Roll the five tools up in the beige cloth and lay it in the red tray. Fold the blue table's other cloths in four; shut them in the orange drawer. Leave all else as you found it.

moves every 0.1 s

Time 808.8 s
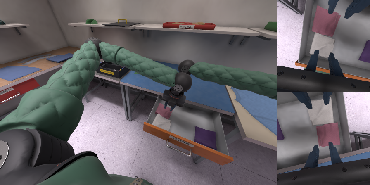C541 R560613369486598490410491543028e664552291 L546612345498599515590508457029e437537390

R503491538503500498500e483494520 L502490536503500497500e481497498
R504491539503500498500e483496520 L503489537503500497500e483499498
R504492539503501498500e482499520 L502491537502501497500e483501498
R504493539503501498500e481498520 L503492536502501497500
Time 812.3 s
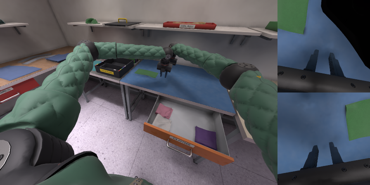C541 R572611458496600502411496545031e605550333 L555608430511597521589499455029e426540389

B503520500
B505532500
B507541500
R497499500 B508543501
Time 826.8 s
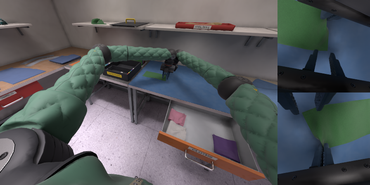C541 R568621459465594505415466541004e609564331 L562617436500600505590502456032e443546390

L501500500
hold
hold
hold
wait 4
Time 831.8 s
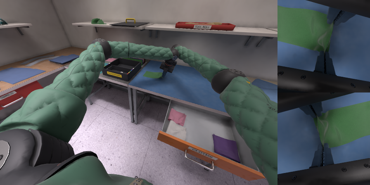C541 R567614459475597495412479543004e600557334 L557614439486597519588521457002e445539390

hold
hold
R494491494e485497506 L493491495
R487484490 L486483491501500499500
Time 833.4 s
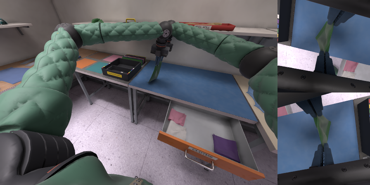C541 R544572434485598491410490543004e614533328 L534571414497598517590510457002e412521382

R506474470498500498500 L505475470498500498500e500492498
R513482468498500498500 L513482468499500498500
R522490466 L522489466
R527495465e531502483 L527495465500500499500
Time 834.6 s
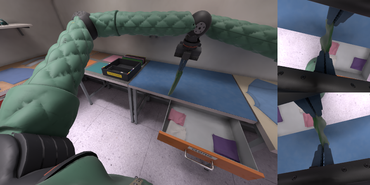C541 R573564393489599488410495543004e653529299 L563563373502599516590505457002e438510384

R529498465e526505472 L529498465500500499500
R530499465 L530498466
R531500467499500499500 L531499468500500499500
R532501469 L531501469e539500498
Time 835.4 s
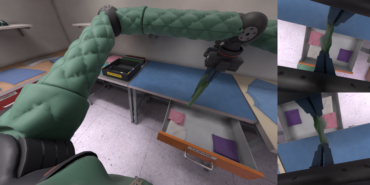C541 R600565366491599487410497543004e674533271 L590564347504599515590503457002e469506381

R533500471 L532501470
R533501471499500499500 L532501470
R532501471 L532501471499500498500e540503489
R532502471499500498500 L533502472
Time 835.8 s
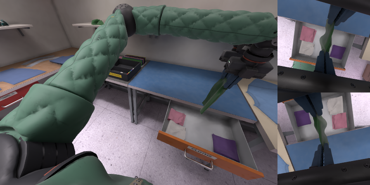C541 R614566354492599486410498543004e682534255 L604565335505599515591502458002e485505377

R532504473 L532504473
R532508475e511508468 L531508475500500498500
R531514479499500498500 L531514479499500497500
R530519483499500497500 L530520483
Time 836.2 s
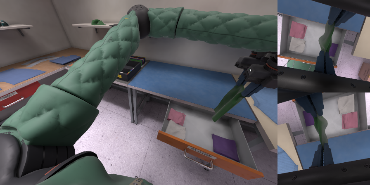C541 R628570344494599486410500543004e686537241 L618569325507599514591499458002e500507372

R530525486498500497500 L530525486499500497500e532520491
R530526487499500497500 L530526486499500497500e530520491
R528524487499500497500 L528525487499500497500e528522492
R524520489 L524521488499500497500e525521492
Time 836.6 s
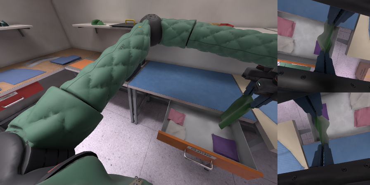C541 R641582338497599484410505543004e689542231 L631581319510599512591496458002e512514368

R518516492499500498500 L518516491e519519494
R511511494 L511511494499500498500e514513495
R505504497 L505504497e508510498
hold
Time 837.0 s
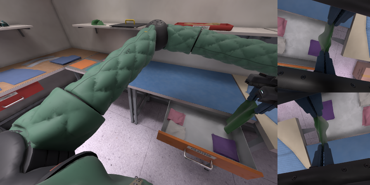C541 R647587336499599483410506543004e689545227 L637586317513599511590493458002e517518366

hold
hold
hold
hold
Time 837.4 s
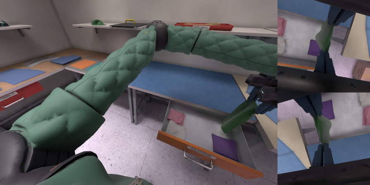C541 R647587336499599483410507543004e690545227 L637586317513599511590493458002e517518366

R498498500 L498499500
R497498501 L497499500
hold
hold
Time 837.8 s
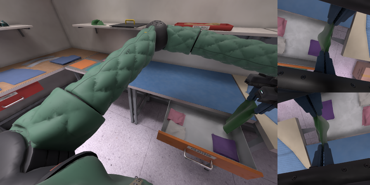C541 R647587336499599483410507543004e689544228 L637586317513599511590493458002e517518366

hold
hold
hold
hold
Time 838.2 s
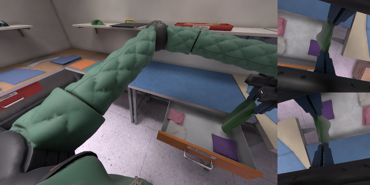C541 R647587336499599483410507543004e689545228 L637586317513599511590493458002e517518366

hold
hold
hold
hold
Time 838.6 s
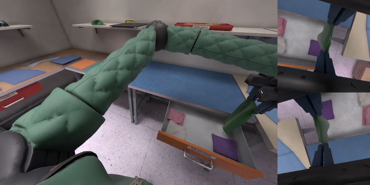C541 R647587336499599483410507543004e689545228 L637586317513599511590493458002e517518366

hold
hold
hold
hold
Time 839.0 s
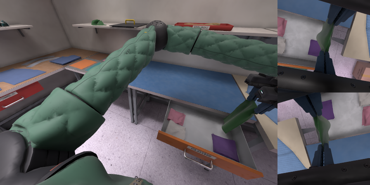C541 R647587336499599483410507543004e689544228 L637586317513599511590493458002e517518366

hold
R500504499499500497500 L500504499499500498500
R501510499498500495500 L501510499498500496500
R501517500497500494500 L501517500497500494500
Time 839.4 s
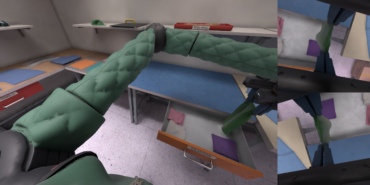C541 R647590336503598481410511543004e689545229 L637590317516598509590489458002e516520368

R500519501497500493500 L500519500496500493500
R496520501496499493500 L496520502497500492500
R491517503497499494500 L490518503497500493500e486520513
R485514506498500495500 L485514506497500495500e483516513
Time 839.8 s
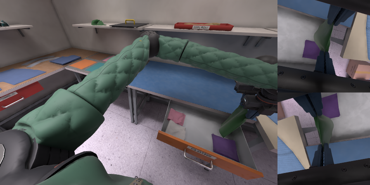C541 R645599337512596476411521541004e689547234 L635598318526596505589478459002e511528372

R481511507498500496500e495501523 L481512507498500496500
R479511508498500496500 L478512508499500497500
R478510509499500497500 L478510509499500497500
R477510510e493499525 L477509509
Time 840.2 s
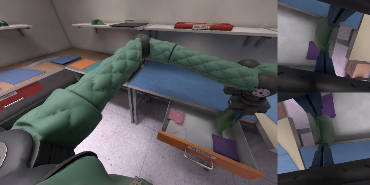C541 R637604341517595474413526541004e687547243 L627603322530595503587474459002e501531378

R476510509500500499500e492491525 L476510509499500499500
R476508509500500499500e491493526 L476509508
R476508509 L476509509
R476508509 L476508509
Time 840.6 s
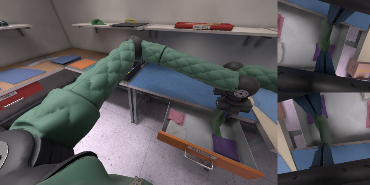C541 R627608345518595474413527541004e684544252 L617608326531595502587473459002e492534382

R476508509 L476508509e479509509
R476508509 L476508509e481506507
R475508509501500501500 L476508508500500501500
R475508509501500502500 L475508509501500502500
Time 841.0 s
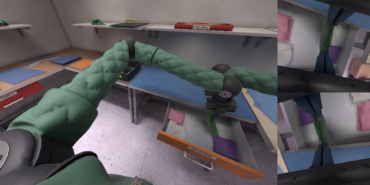C541 R618613349517595474413526541004e681546260 L608612329530595502588474459002e483536386

R475506509502500503500 L475507509502500503500
R475506509502500504500 L475506509502500503500
R475507508502500504500e492507517 L475506508502500504500e485501504
R477506508502500503500 L477506508501500504500e487500503
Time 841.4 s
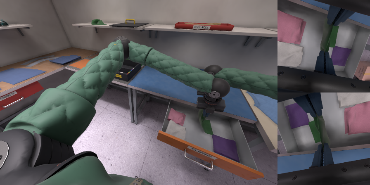C541 R608616353512597477411521541004e678549266 L598615333525597505589479459002e476536387

R480504507502500503500 L480505507501500503500
R485503505 L484503505501500502500
R489502504501500502500 L489502503501500502500
R494500502 L494500501
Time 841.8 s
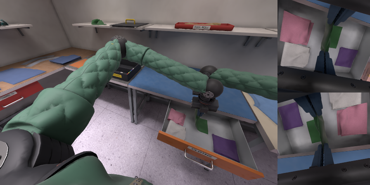C541 R602618355509597478411517542004e677550270 L592617335522597506589482458002e471535388

hold
hold
hold
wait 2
R499502500502500500500 L499503500502500501500
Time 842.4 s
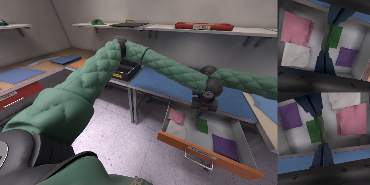C541 R602618355508597479411517542004e677551270 L592617335522597507589483458002e471535388

R499507500504500501500 L499507500504500501500
R499511499506499502500 L499511499507499502500
R499513499508499503500 L500513499508499503500
R501514499509499504500 L502514498509499504500
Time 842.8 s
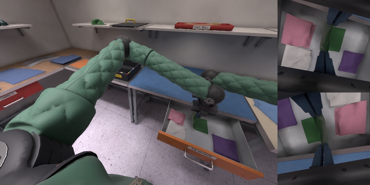C541 R602624355505599488410510542004e679554266 L592623336518597516590490458002e477534387

R504515498510500504500 L503514498509500504500e526498493
R506513497510500503500 L505513497509500503500e527498492
R508512496509500503500 L507512496508500503500e529501491
R508512496509500503500 L509512495508500504500
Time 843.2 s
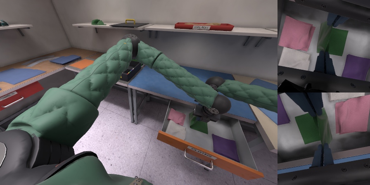C541 R605630354500600501410499543004e682559257 L595629335513595528590500457002e488533384

R510512496509500503500 L510511495508500504500
R511511495508500503500 L511512494507500503500
R511510494507500503500 L511511494506500503500
R511510495507500503500 L511511494506500503500
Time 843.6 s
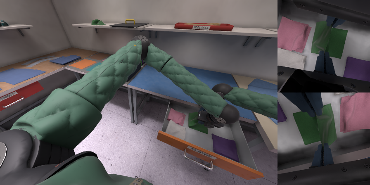C541 R610635352495599512410491542004e686562246 L600635333508592537590509458002e500533379

R511511495506501503500 L511511494506500503500
R511511495505501502500 L511512493505501503500
R511511494505500502500 L512512494504501502500e525510488
R510510495504500502500 L511511494503500502500e522509489
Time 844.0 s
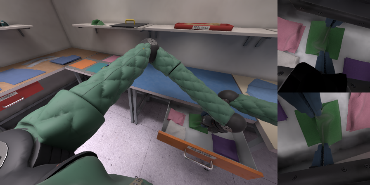C541 R615641350492598520410484542004e688565237 L605641331505590544589516458002e510536374

R511510495503501502500 L511511494e521510489
R510510495502500501500 L510510494502500501500e516512492
R509509496502500501500e501503491 L509509495e515512492
R506507497 L506507496501501501500
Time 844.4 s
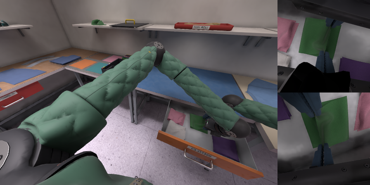C541 R619645348490597522411481542004e689567231 L610645329503589546589518458002e517539371

R504503498 L504503498
R502502498
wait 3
L499499499
hold
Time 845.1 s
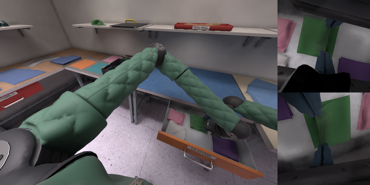C541 R620646348490597522411481542004e689567230 L611647328503589546589519458002e519540370

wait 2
R500500500 L500500499
R501502499500500499500 L501502498500500499500
R502505498500500498500 L502504497499500498500
R503505498499500497500 L503504498499500498500
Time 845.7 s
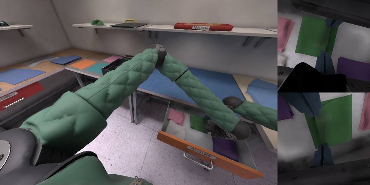C541 R621648348491597522411482542004e689567230 L611648328504589545589517458002e519541370

R503505498 L503504498499500498500
R503504499499500498500 L502504498499500498500
R502503499 L501503498499500498500
R501502499500500499500 L501502499
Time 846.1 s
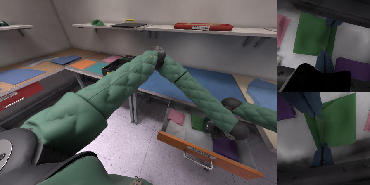C541 R623650347493598521410485542004e689568230 L613650327506590544589514458002e519543370

R500500499500500499500
hold
hold
R499499500
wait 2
R499499500 L500499499
